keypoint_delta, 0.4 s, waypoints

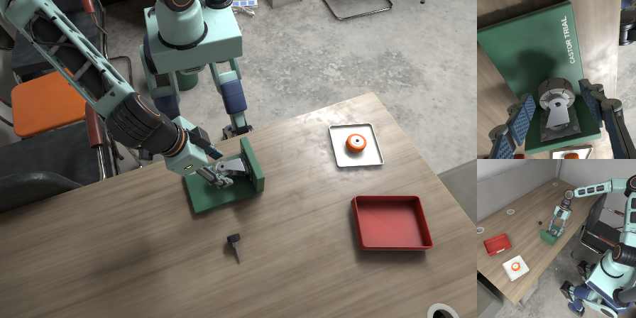R -74 627 312, 39 91 14, -32 -1 95, 68. Base. Camera 693, -4 88 47, 100 5 0

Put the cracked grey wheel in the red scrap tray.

R500500501490500525510501470 B500500500
